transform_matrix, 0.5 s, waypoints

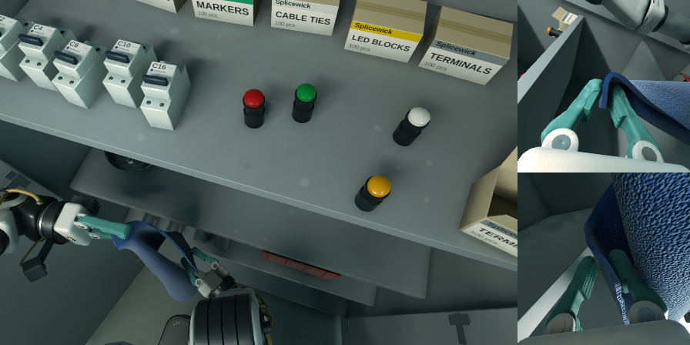R 364 86 721, 44 90 0, -90 44 0, 14. L 340 141 981, 14 -99 0, -9 -2 -100, 2. Camera 279 -105 1504, 39 12 -91, 30 -95 0
right matrix: -0.002 -0.900 0.436 0.364 0.005 0.436 0.900 0.086 -1.000 0.004 0.003 0.721; gripper: 0.014
left matrix: -0.986 -0.090 0.141 0.340 -0.140 -0.015 -0.990 0.141 0.091 -0.996 0.003 0.981; gripper: 0.002

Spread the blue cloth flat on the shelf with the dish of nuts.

right matrix: -0.002 -0.901 0.434 0.354 0.005 0.434 0.901 0.075 -1.000 0.004 0.003 0.719; gripper: 0.007
left matrix: -0.986 -0.088 0.141 0.340 -0.140 -0.016 -0.990 0.141 0.089 -0.996 0.003 0.981; gripper: 0.000
